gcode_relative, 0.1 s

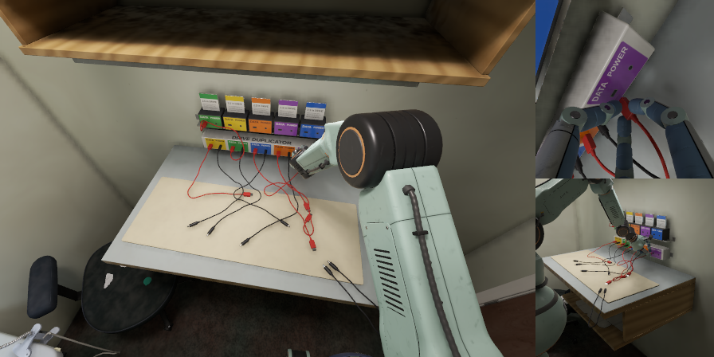R 700 172 917, 74 -1 -67, -67 -3 -74, 11, tips 0 -13 146, 13 7 147, -13 7 147. Base. Head 8 50. Camera 46 221 1555, 64 9 -77, 14 -99 0

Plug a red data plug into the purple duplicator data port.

G91 G1 X2.1 Y0.1 Z-0.1 A0.0 B0.0 C0.0 S18.1
M100 (index) -0.5 -0.1 -1.0
